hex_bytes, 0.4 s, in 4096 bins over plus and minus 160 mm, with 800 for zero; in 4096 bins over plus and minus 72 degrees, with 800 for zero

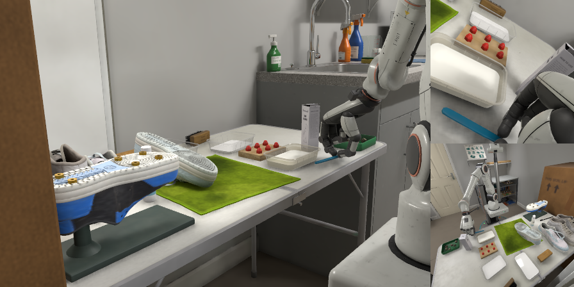R 355 357 1211, -2 100 -2, -53 0 85, 0, tips 24 51 155, 26 76 158, 10 63 90, -15 61 80, -31 60 72. Base. Camera 1072, -1 24 97, 100 3 0

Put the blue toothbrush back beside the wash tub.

7F67FE88F7FC7FB800FFF800800800800800800800800800800800800800800800800800800
